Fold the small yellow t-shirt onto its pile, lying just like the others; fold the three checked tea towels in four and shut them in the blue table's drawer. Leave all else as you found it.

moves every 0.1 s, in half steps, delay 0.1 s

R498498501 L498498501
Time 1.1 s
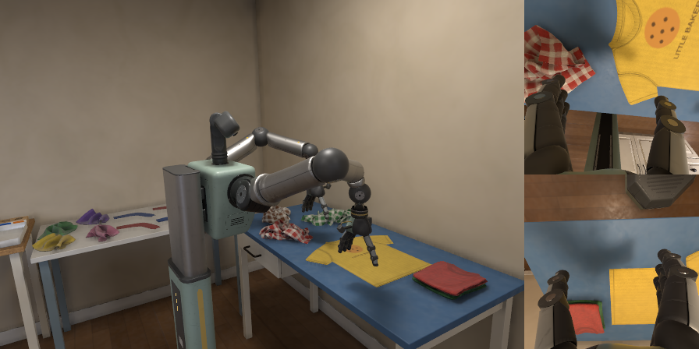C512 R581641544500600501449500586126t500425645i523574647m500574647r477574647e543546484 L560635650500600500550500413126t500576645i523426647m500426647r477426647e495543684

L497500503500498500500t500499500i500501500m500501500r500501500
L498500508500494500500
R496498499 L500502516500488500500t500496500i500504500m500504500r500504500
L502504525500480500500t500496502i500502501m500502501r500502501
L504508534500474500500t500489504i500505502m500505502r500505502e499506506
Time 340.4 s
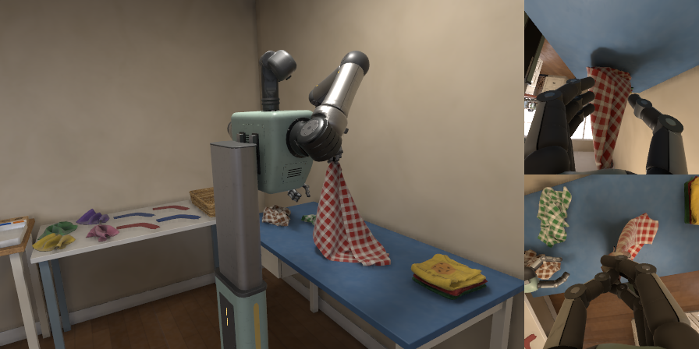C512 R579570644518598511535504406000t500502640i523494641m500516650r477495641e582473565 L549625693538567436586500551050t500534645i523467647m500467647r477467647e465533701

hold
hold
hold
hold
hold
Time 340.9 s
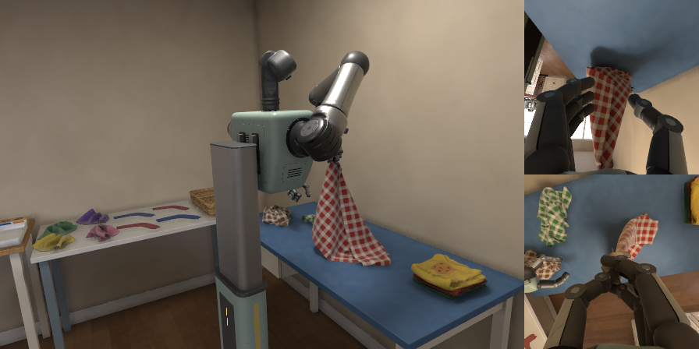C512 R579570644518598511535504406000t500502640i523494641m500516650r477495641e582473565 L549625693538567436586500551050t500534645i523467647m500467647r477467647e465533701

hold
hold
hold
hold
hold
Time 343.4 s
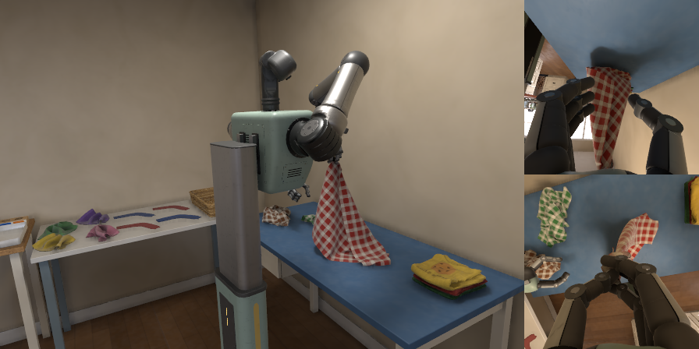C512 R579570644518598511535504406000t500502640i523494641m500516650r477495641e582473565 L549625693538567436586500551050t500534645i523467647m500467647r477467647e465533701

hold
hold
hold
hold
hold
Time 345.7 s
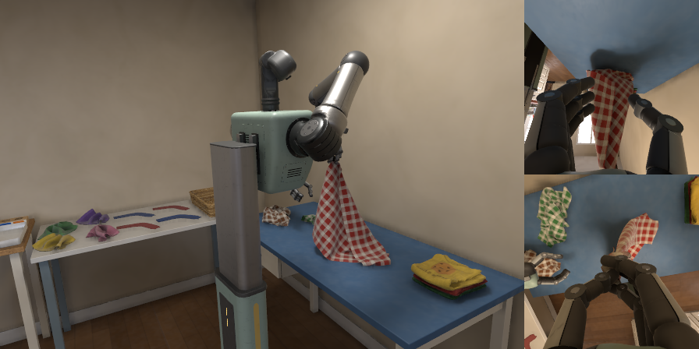C512 R579570644518598511535504406000t500502640i523494641m500516650r477495641e582473565 L554626693533570436591494540050t500534645i523467647m500467647r477467647e475531702

L543500492518528494500
L542500489518528494500
L541500485518530494500e564500497
L537500482518528494500e556502497
L535500482518528494500e555498492
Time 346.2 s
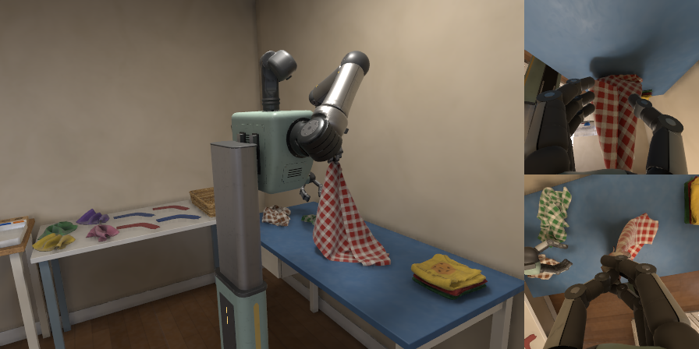C512 R579570644518598511535504406000t500502640i523494641m500516650r477495641e582474565 L566626691520578441598485512050t500534645i523467647m500467647r477467647e491529701

L534500479518528494500e556488490
L531504472516530493500
L530502470516530493500
L526506469512530494500
L524506467505530495500e553510486
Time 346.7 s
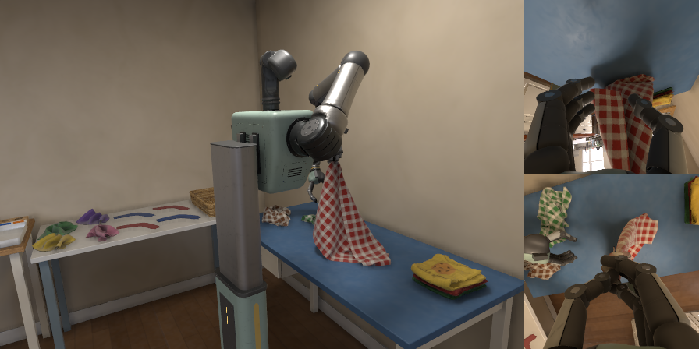C512 R579570644518598511535504406000t500502640i523494641m500516650r477495641e582473565 L574628686510586449596479483050t500534645i523467647m500467647r477467647e504526698

L525508465500532498500
L525512463498534500500
L528516459496534499500
L527518457496532499500
L527520457498532500500e576526456
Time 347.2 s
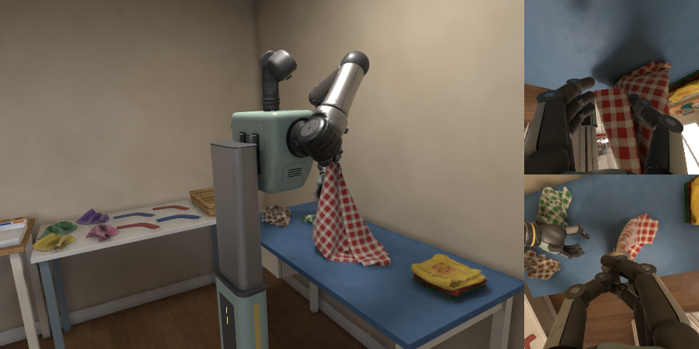C512 R579570644518598511535504406000t500502640i523494641m500516650r477495641e582473565 L581632676495585447586477455050t500534645i523467647m500467647r477467647e523529691

L527520457498534500500
L525520455496534501500
L525518456496534499500
L522516458495532497500
L520514459491530494500
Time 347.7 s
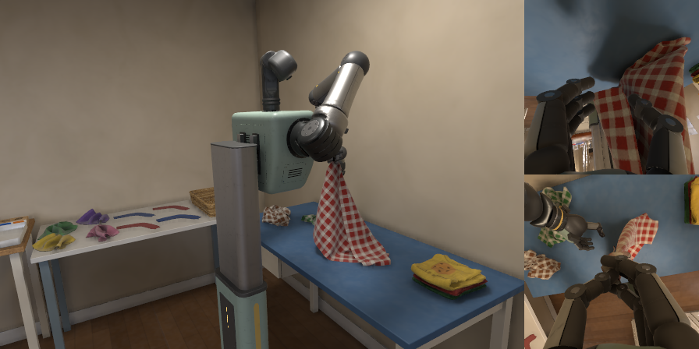C512 R579570644518598511535504406000t500502640i523494641m500516650r477495641e582473565 L588637665479583448568474431050t500534645i523467647m500467647r477467647e542534677

L516514459490530491500
L512514458488530489500
L509510461490526489500
L506508466490522491500
L504506476493516494500
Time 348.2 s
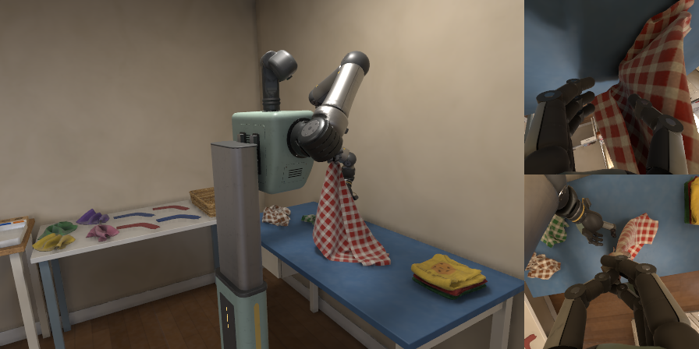C512 R579570644518598511535504406000t500502640i523494641m500516650r477495641e582473565 L593641655471580447545462419050t500534645i523467647m500467647r477467647e549537668

L500504484497510497500
L498500489
hold
hold
hold
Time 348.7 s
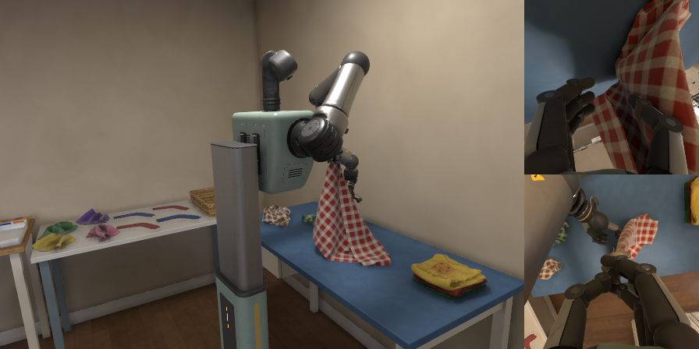C512 R579570644518598511535504406000t500502640i523494641m500516650r477495641e582473565 L593642652469579447539459417050t500534645i523467647m500467647r477467647e550538666

L495498495
L490500491
L482502488
L473504485
L467506482
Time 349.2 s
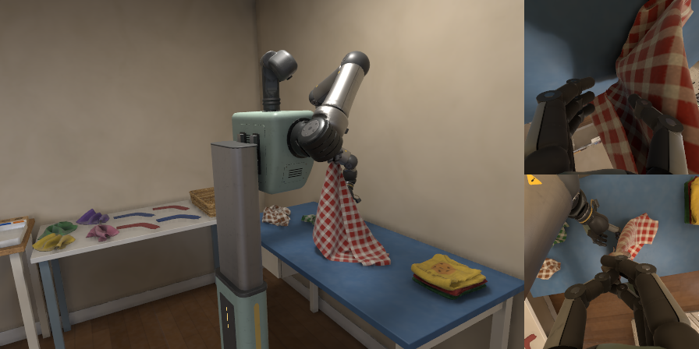C512 R579570644518598511535504406000t500502640i523494641m500516650r477495641e582473565 L591643651470579447539459417050t500534645i523467647m500467647r477467647e548537670

L464508479
L462508479
L462508479
L466508480
L472506481e480518516
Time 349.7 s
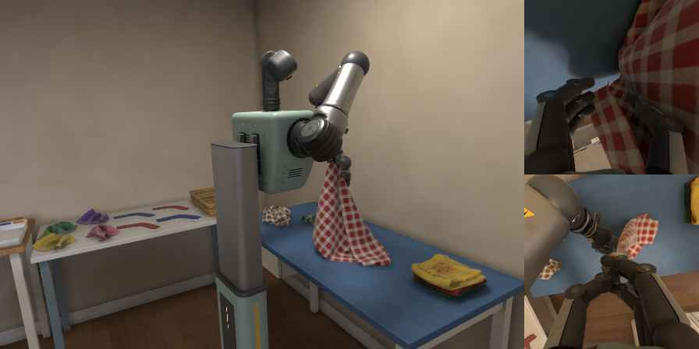C512 R579570644518598511535504406000t500502640i523494641m500516650r477495641e582473565 L581645646470579447539459417050t500534645i523467647m500467647r477467647e541536677

L478504487
L486502491
hold
hold
L499498498
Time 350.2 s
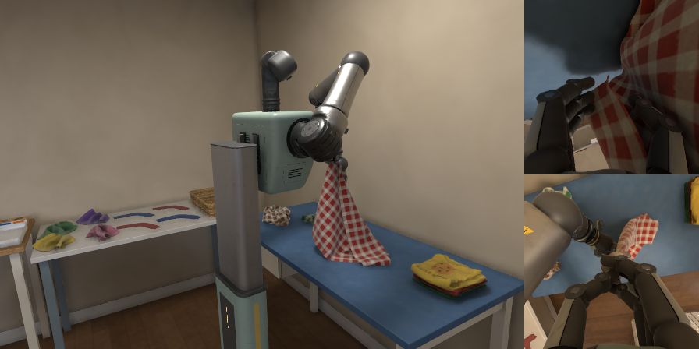C512 R579570644518598511535504406000t500502640i523494641m500516650r477495641e582473565 L577647644470579447539459417050t500534645i523467647m500467647r477467647e538538679

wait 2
Li500501500
Lt500499500
Lt500493499i500504500m500504500r500504500
Lt500487497i500507499m500507499r500507499
Lt500484496i500509498m500509498r500509498
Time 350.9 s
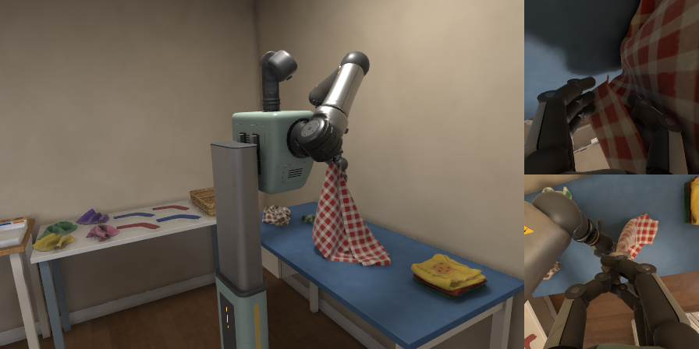C512 R579570644518598511535504406000t500502640i523494641m500516650r477495641e582473565 L577647644470579447539459417042t500530644i523470647m500470646r477470647e538538679

Lt500481495i500511498m500511498r500511498
Lt500487497r500509499
Lt500491498i500507499m500507499r500507499
Lt500497500m500505500r500505500
Lt500500501i500503500
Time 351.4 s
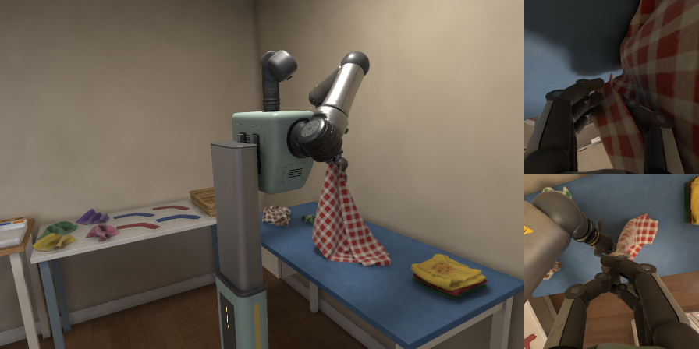C512 R579570644518598511535504406000t500502640i523494641m500516650r477495641e582473565 L577647644470579447539459417013t500512640i523482645m500482644r477482645e538538679

Lt500503502i500501501m500501501r500501501
Lt500499501i500503500m500502500r500502500
Lm500502500r500502500
Lt500491497i500506499m500506499r500506499
Lt500489496i500507498m500507498r500507498
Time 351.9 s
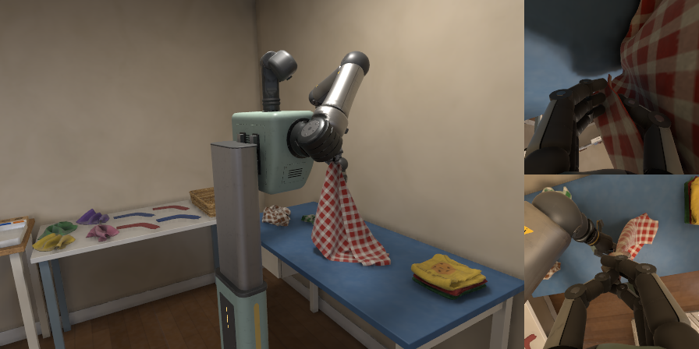C512 R579570644518598511535504406000t500502640i523494641m500516650r477495641e582473565 L577647644470579447539459417008t500511641i523486645m500485645r477485645e538538679

Lt500487494i500508498m500509498r500509498
Lt500489495i500508498m500508498r500508498
Lt500490496i500506499m500508498r500506499
Lt500490496i500505499m500510497r500505499
Lm500511497
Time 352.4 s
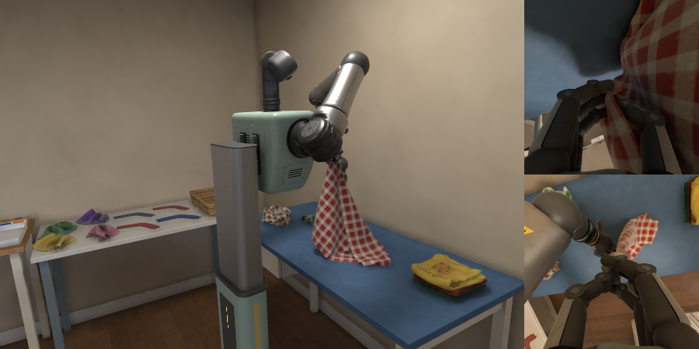C512 R579570644518598511535504406000t500502640i523494641m500516650r477495641e582473565 L577647644470579447539459417000t500503639i523496642m500487645r477496643e538538679

Lt500490495i500503499m500512496r500503499
Lt500490495i500503500m500513496r500503500
Lt500489495
Lt500489494i500502500m500514496r500502500
Lt500488494i500502500
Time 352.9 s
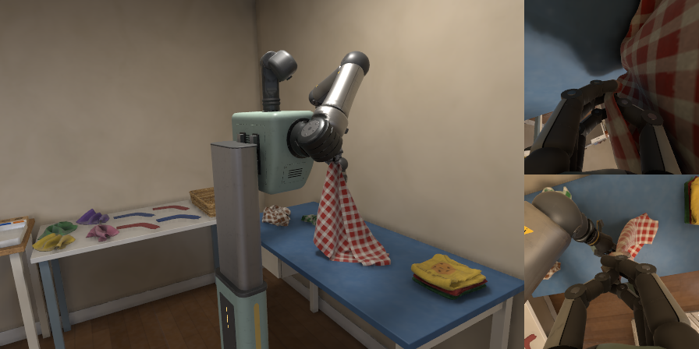C512 R579570644518598511535504406000t500502640i523494641m500516650r477495641e582473565 L577647644470579447539459417000t500502640i523499642m500486646r477499642e538538679

Li500502499m500516495r500502499
hold
Lt500488493i500502500r500502500
Lt500487493m500517494r500502500
hold
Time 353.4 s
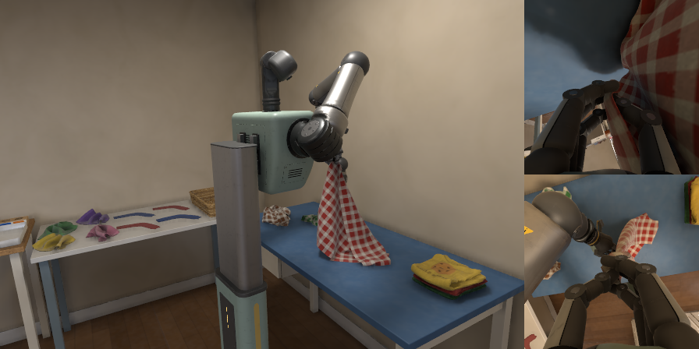C512 R579570644518598511535504406000t500502640i523494641m500516650r477495641e582473565 L577647644470579447539459417000t500502641i523502642m500486647r477501642e538538679

Li500502500m500518494
Lt500487492r500502500
Lt500486492
Li500501499m500519493r500502499
hold
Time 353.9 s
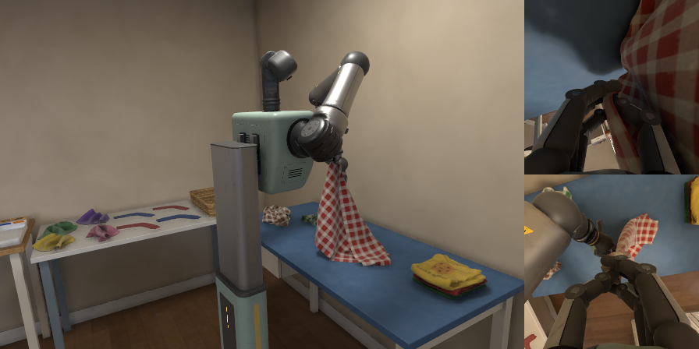C512 R579570644518598511535504406000t500502640i523494641m500516650r477495641e582473565 L577647644470579447539459417000t500501641i523503642m500486648r477503642e538538679

Li500501499
Lt500486491i500501500m500520493
Lr500501500
hold
hold
hold
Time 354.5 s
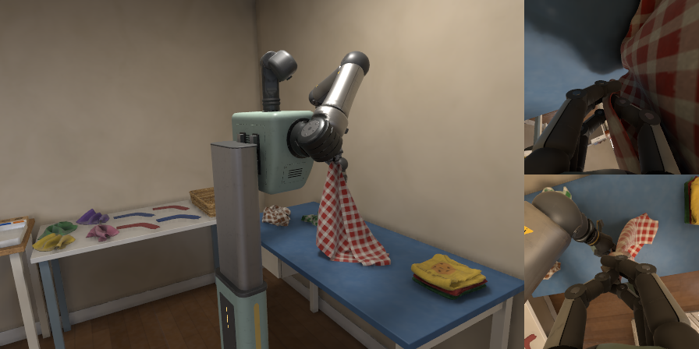C512 R579570644518598511535504406000t500502640i523494641m500516650r477495641e582473565 L577647644470579447539459417000t500501641i523505641m500486648r477504642e538538679

hold
hold
hold
hold
hold
R499498494500502500500 L495496503500496498500
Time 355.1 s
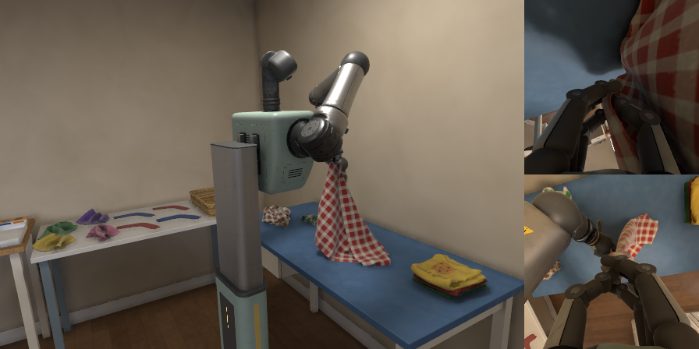C512 R579570644518598511535504406000t500502640i523494641m500516650r477495641e582473565 L577647644470579447539459417000t500501641i523505641m500486648r477504642e538538679

R502498492500504500500 L491494512502492499500
R505496489502510500500 L483490527504486499500
R506496483503516503500 L477486538507480497500
R509496478503518503500 L471482547511474498500
R512494474503520503500 L470476550513472499500
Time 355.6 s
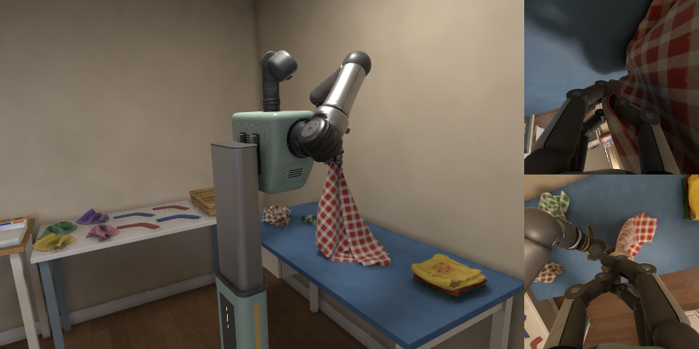C512 R580570641518598511526506404000t500502640i523494641m500516650r477495641e584473563 L574645652478582447548462421000t500501641i523505641m500486648r477504642e526535688

R517492473506522501500 L474470547511470498500
R517492471506522501500 L479468538511470498500
R520490468503524503500 L485466529511470498500
R520490468503524503500 L491462522513470499500
R522490468505526503500e516494475 L497460514513470499500
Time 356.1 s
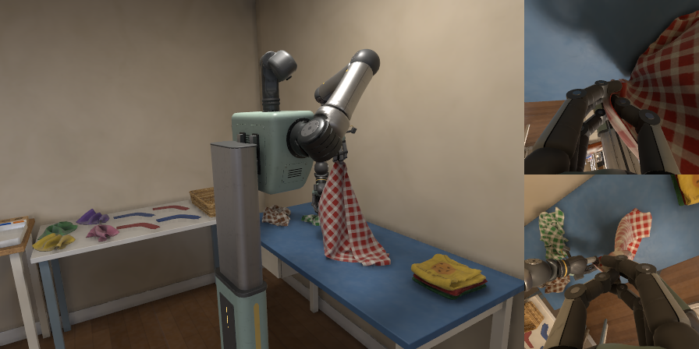C512 R585568635518598511505510401000t500502640i523494641m500516650r477495641e590473556 L568637663494587452568469434000t500501641i523505641m500486648r477504642e507530697

R525488465506528501500e518494469 L503454507512472501500t500486491
R528484461508532502500e522496466 L503446503512472501500
R528482459508532502500 L503440503512472501500m500521492
R532480458508532502500 L505434503512472501500
R534478459508530502500 L505432503512472503500
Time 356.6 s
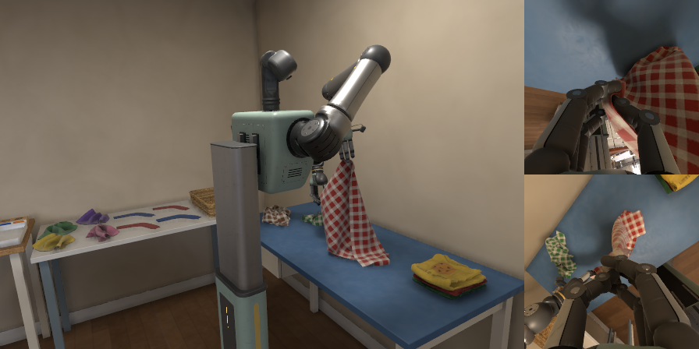C512 R593564626519597512477517404000t500502640i523494641m500516650r477495641e596471545 L569623666505592462584475452000t500500641i523505641m500486648r477504642e496523700

R534478461508530502500 L507430504512472503500
R534478461508532500500 L509428504512474501500i500501500
R533478463508532500500 L510428502512474501500
R533476465508532502500 L510430502512472501500r500501500
R532476468508528502500 L512434501511474498500
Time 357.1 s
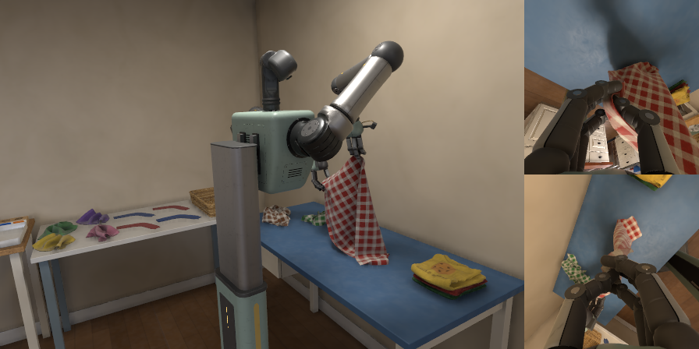C512 R602559616522597514450523416000t500502640i523494641m500516650r477495641e601471534 L572605668513596475594481473000t500500641i523505641m500486649r477504642e491516700

R534478471508526500500 L514434501509478496500
R534478471508526500500 L517434498508482494500t500485491
R533476473510526500500 L519432496508482492500
R533474475511524498500e501496467 L522432493508480494500
R535474475511524498500e491488469 L525432491508480494500r500502499
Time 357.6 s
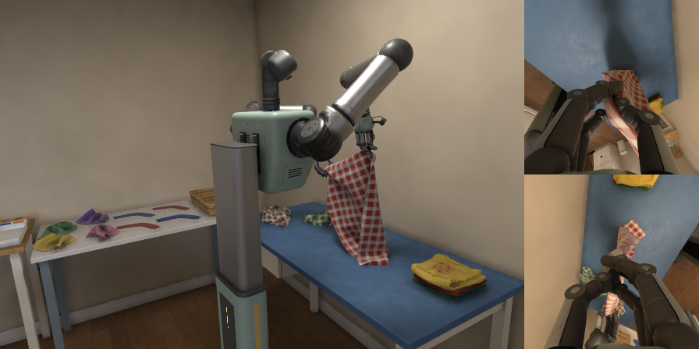C512 R612553610525595516431529434000t500502640i523494641m500516650r477495641e603470524 L577587669522597486597477490000t500500641i523505641m500485649r477504642e490509698

R537474476511526498500e486484472 L527432490508480492500e515462487
R534476479510526500500e491490477 L527434490508480492500e517452481
R533476481508524500500 L529434490508480494500e520446478
R537476482508524500500 L531434491508480494500e521442472
R539476484511526498500 L532436493508480494500e519440470
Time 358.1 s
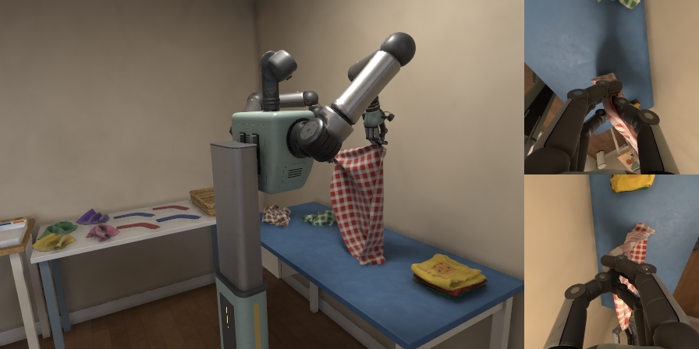C512 R622546605529594518418535454000t500503640i523494641m500516650r477495641e601468517 L585569668530595498595470507000t500500641i523505641m500485649r477505642e494496693

R537478484511524498500 L532438493508480492500e521448470
R536480486511524498500t500512493 L533440491506482491500e520450468
R536480488513522499500 L532440493506484491500e518452465
R538480488513522499500 L533440498506484491500e522460468
R539480491513522499500r500499500 L535442498506486491500
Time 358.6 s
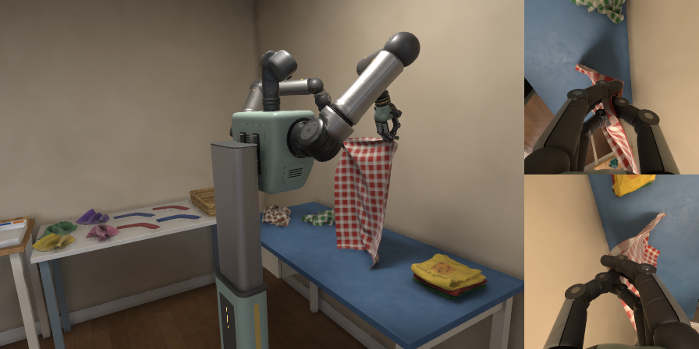C512 R632541602534592521411539477000t500503640i523494641m500516650r477495641e602469512 L594553667536593510590463521000t500500641i523505641m500485649r477505642e499482684

R541482493513522499500i500499500 L540444497506486491500e528468468
R542484496513522497500 L542444497504486491500e527458457
R544484498513522497500m500475490 L541444499504484491500e527460455
R544482498513520499500 L541444499506484491500
R539484499513518499500t500512493i500499500 L537452498506488493500
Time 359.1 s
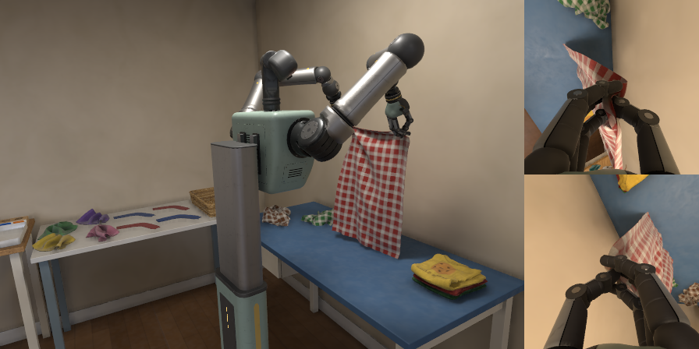C512 R645536601540588524409541501000t500503640i523494641m500517650r477494641e604471510 L606538667541589520583455532000t500500641i523506641m500485649r477505642e506473674

R533488500511516498500 L533460500504490493500
R522492501507512497500 L525472500503492495500
R512494501504508499500r500499500 L514482501503494497500
Rm500474490 L502490500
R496496499 L496496499
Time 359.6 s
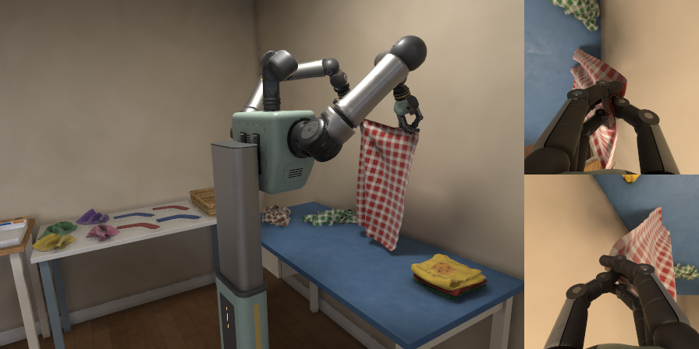C512 R652534602543587526410541514000t500504640i523493641m500517650r477493641e605472510 L613530667543586526579450536000t500499641i523506641m500485649r477505642e510470669

Rt500512492
Ri500499500
hold
hold
R498500500
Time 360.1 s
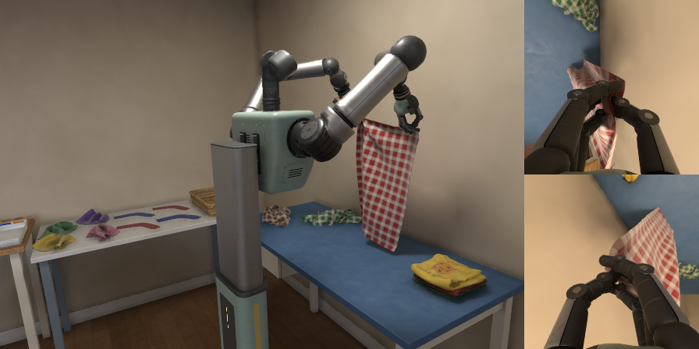C512 R652534602543586526410541514000t500505640i523492641m500517650r477493641e605472510 L613530667543586526579450536000t500499641i523506641m500485649r477505642e510470669

R498498501 L496500501
R496498501t500511493
Rm500474489
hold
Rr500499500
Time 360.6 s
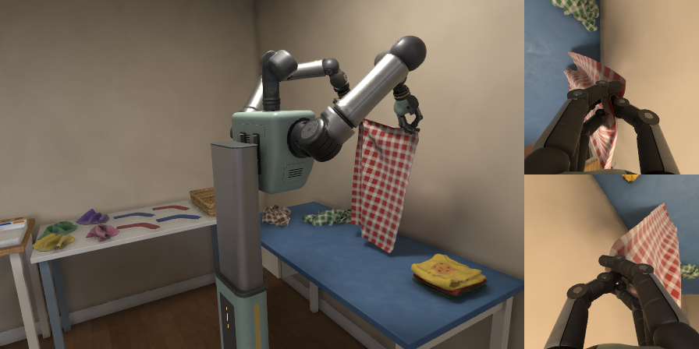C512 R652534602543586526410541514000t500506639i523492641m500516650r477493641e605472511 L613530668543586526579450536000t500499641i523506641m500485649r477505642e510470669

hold
hold
Ri500499500m500473489
Rt500511493
Rr500499499
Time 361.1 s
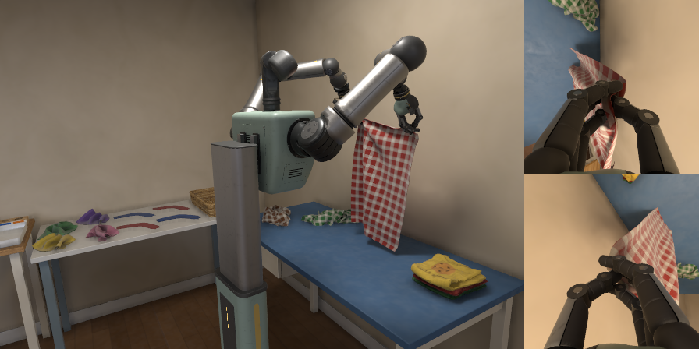C512 R652534602543586526410541514000t500506639i523492641m500516651r477492641e605472511 L613530668543586526579450536000t500499641i523506641m500485649r477505642e510470669

hold
Ri500499500
hold
hold
Rm500472489
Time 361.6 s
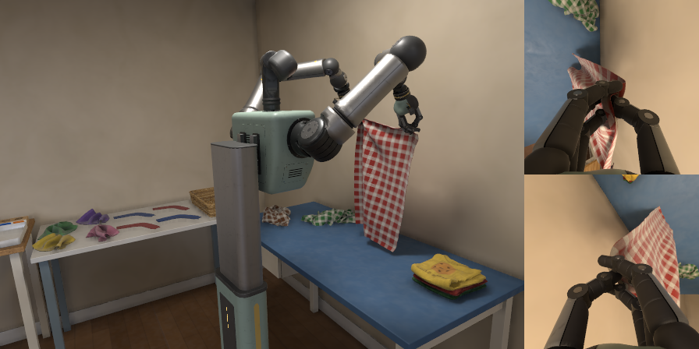C512 R652534602543586526410541514000t500506639i523491641m500516651r477492641e605472511 L613530668543586526579450536000t500499641i523506641m500485649r477505642e510470669

Rt500512493r500499500
hold
Ri500499500
Rt500513492m500471488r500499500
hold
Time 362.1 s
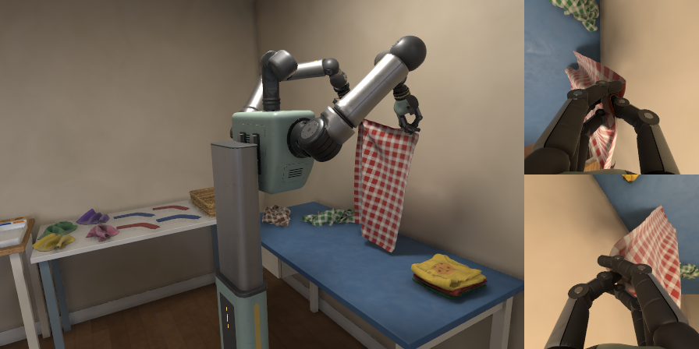C512 R652534602543586526410541514000t500506640i523490641m500517651r477491641e605472511 L613530668543586526579450536000t500499641i523506641m500485649r477505642e510470669

Ri500499500r500499500
hold
hold
hold
hold
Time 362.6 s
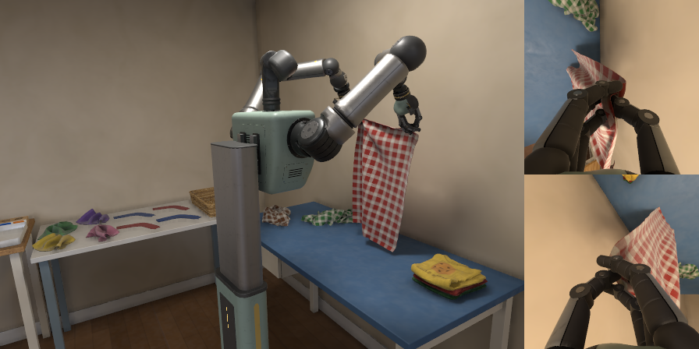C512 R652534602543586526410541514000t500506641i523489641m500518652r477490641e605472511 L613530668543586526579450536000t500499641i523506641m500485649r477505642e510470669

Rm500469487
hold
hold
hold
hold
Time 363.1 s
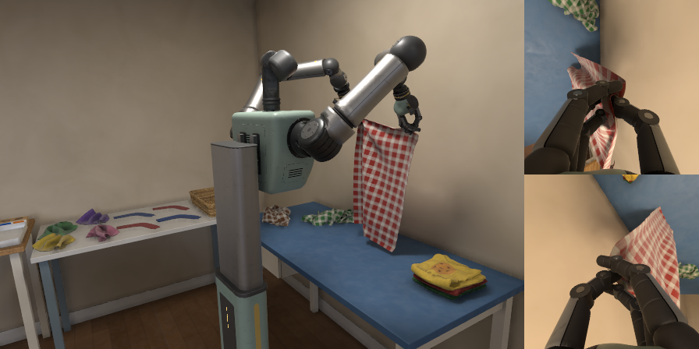C512 R652534602543586526410541514000t500507641i523489641m500518652r477490641e605472511 L613530668543586526579450536000t500499641i523506641m500485649r477505642e510470669

hold
hold
hold
hold
hold
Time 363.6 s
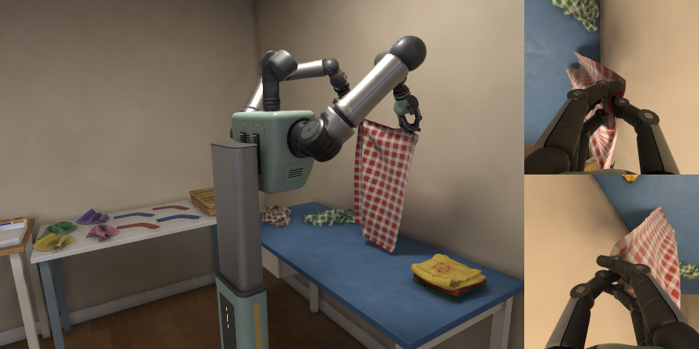C512 R652534602543586526410541514000t500506641i523489641m500518652r477490641e605472511 L613530668543586526579450536000t500499641i523506641m500485649r477505642e510470669

hold
hold
hold
hold
hold
hold
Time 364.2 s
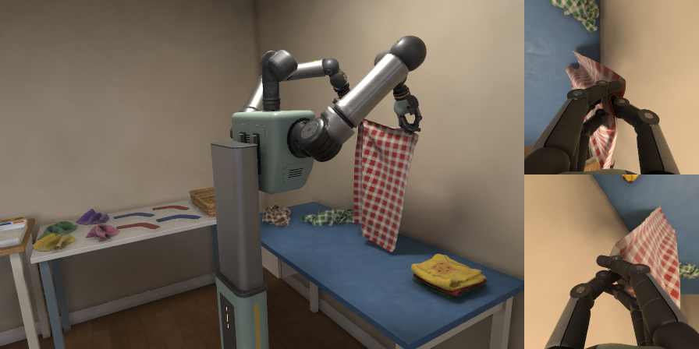C512 R652534602543586526410541514000t500506641i523489641m500518652r477490641e605472511 L613530668543586526579450536000t500499641i523506641m500485649r477505642e510470669

hold
hold
hold
hold
R498496500 L498498500
R502496500 L502498500
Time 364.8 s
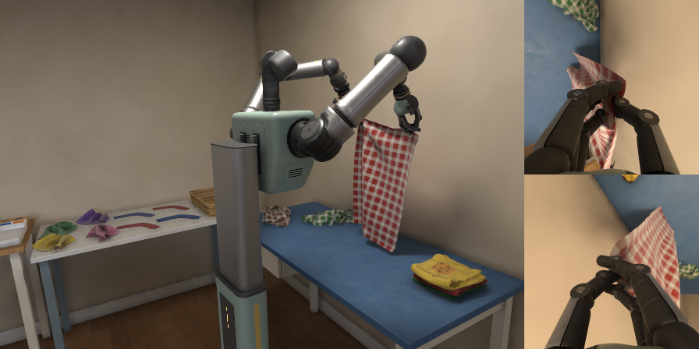C512 R652534602543586526410541514000t500506641i523489641m500518652r477490641e605472511 L613530668543586526579450536000t500499641i523506641m500485649r477505642e510470669

R505494503 L505500503
R509494504500498500500 L508500508
R513492505 L512500511498498500500
R515490508 L512502511
R517490508499498498500 L512502511499498498500
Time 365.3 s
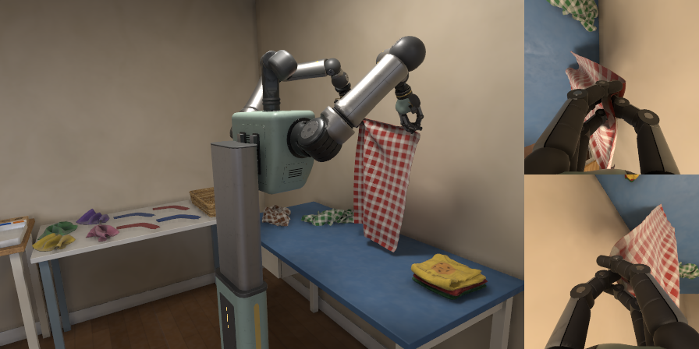C512 R655533604543587526410541513000t500506641i523489641m500518652r477490641e605472513 L616531670543587525578450537000t500499641i523506641m500485649r477505642e513471669

R515490508 L512500511
R515490508 L512500511
R515490508 L512502511500498500500
R515490506498498500500 L514502511
R515490506 L514500511
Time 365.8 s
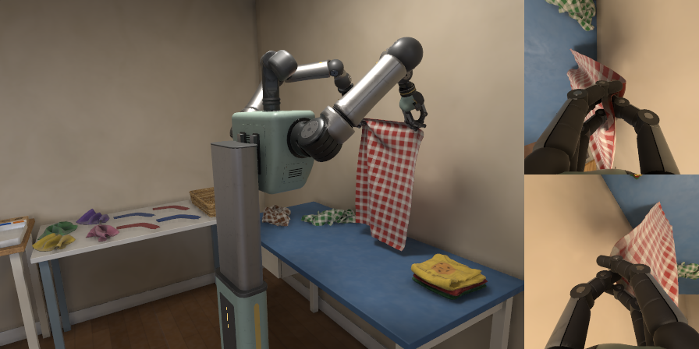C512 R660530606543586526410542512000t500506641i523489641m500518652r477490641e605472517 L620531673543587526578450538000t500499641i523506641m500485649r477504642e516473668

R517490506 L514500511499498498500
R515488508500498498500 L512502511
R515488508 L511502513
R515490508 L512500511500498500500
R513492505 L510500509
